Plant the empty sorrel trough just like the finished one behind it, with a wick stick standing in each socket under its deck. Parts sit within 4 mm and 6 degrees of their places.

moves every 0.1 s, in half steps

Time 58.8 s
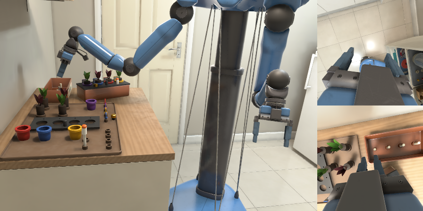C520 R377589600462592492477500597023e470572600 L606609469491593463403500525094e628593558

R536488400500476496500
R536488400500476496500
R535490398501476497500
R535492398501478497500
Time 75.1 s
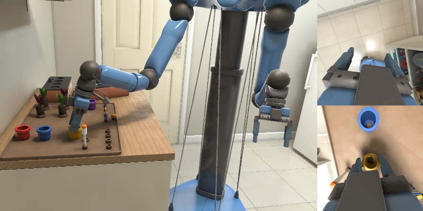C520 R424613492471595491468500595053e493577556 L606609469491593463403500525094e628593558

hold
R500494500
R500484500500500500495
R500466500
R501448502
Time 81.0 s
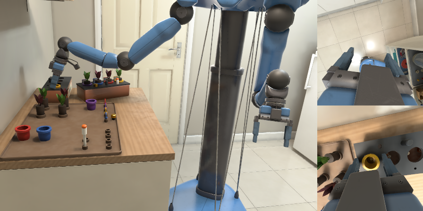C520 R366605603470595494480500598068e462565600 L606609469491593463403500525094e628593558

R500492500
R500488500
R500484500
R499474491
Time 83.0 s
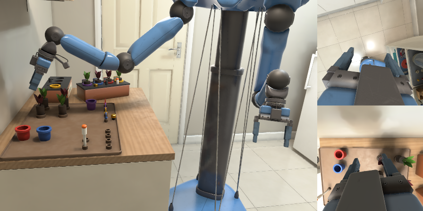C520 R373586526460590483462500592068e465561567 L606609469491593463403500525094e628593558

R507528403497492506500
R507532403499492505500
R508534404498494504500
R508536407496494505500
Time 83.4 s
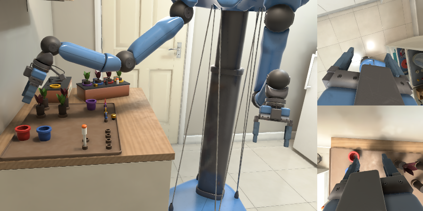C520 R375593505458588480457500590068e466557557 L606609469491593463403500525094e628593558

R507538410498494504500
R507538421498494504500
R505538441
R503536466498498501500
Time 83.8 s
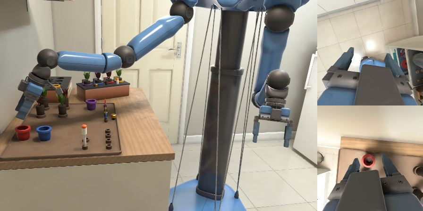C520 R377602487456587477453500588068e466550549 L606609469491593464403500525094e628593558

R501524483498498501500
R501514495
R500506500
hold
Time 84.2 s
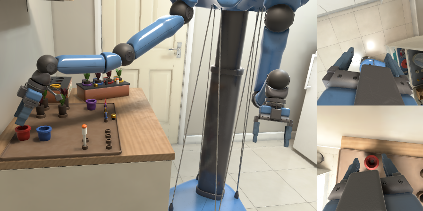C520 R377605485456587476453500588068e466548548 L606609469491593463403500525094e628593558

hold
hold
hold
R501508502
R503516501501500502500
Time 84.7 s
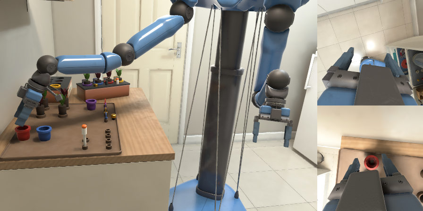C520 R377606485456587476453500588068e466549548 L606609469491593463403500525094e628593558

R503524501
R503528501500498500500
R501522502
R501514502500500500500
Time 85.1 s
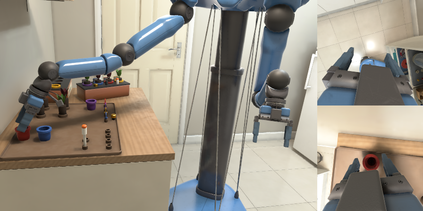C520 R377612485456587476452500588068e466548547 L606609469491593464403500525094e628593558

hold
R500502500
hold
hold
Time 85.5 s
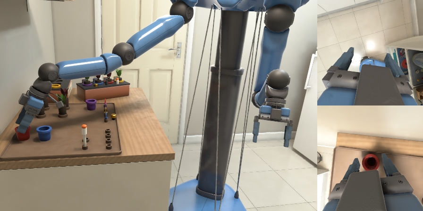C520 R377613485456587476452500588068e466548547 L606609469491593463403500525094e628593558

hold
R501498502500500500481
hold
R500500500
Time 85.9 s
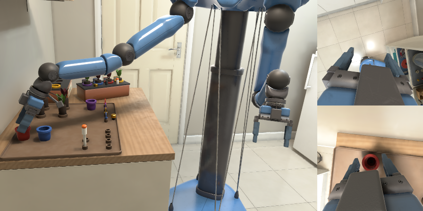C520 R377612485456587476452500588068e466548547 L606609469491593463403500525094e628593558

hold
hold
hold
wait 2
R500494500500500500497
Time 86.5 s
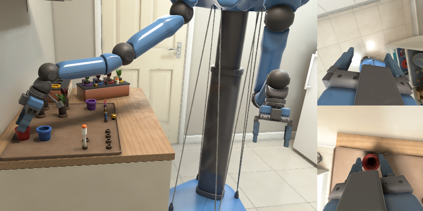C520 R377612485456587476452500588052e466548547 L606609469491593463403500525094e628593558

R500484500
R500466504500502500500
R500446512500506500500
R498428529500508500500
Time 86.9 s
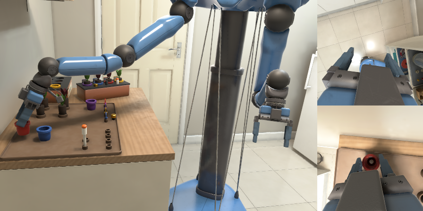C520 R377605486455587477454500589052e467551548 L606609469491593464403500525094e628593558

R496420551500510500500
R493424574500514500500
R490432589500516500500
R490444597500516500500
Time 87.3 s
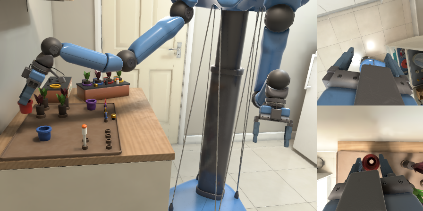C520 R376589501453586481463500593052e468557555 L606609469491593464403500525094e628593558

R490452601500518500500
R489458604502520499500
R489462607502520499500
R488468609500520500500
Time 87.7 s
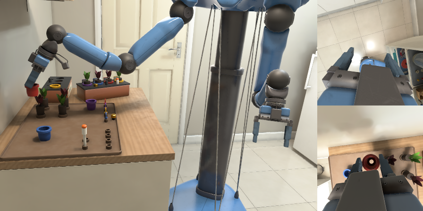C520 R373579524451586488476500597052e467562564 L606609469491593464403500525094e628593558

R489474611500520500500
R489480611502520499500
R489486611502520499500
R489492611500520500500
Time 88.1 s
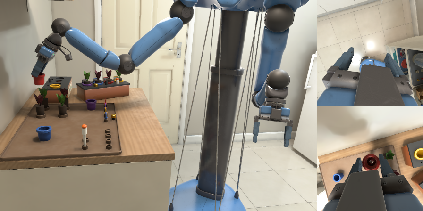C520 R370575548450587496491500600052e465564573 L606609469491593463403500525094e628593558

R489496611500522500500
R490502613500522500500
R490508613500520500500
R489514611500520500500
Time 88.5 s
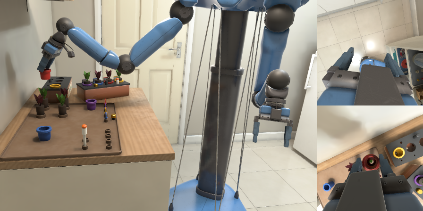C520 R368575573450587503507500600052e464566583 L606609469491593464403500525094e628593558

R490520608500518500500
R491524607502518499500
R491526607502518499500
R491526607501516502500
